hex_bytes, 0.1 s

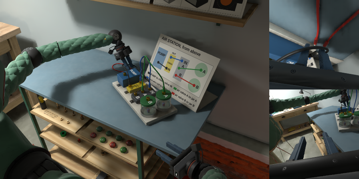R 71 764 634, -67 12 74, 74 0 67, 44. L -76 882 1408, 40 87 -31, 61 0 79, 25. Base. Camera 941, -3 60 80, 100 5 0

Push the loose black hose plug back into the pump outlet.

8008008008008008009907BD7FE7A480C7C97F9C66800800800
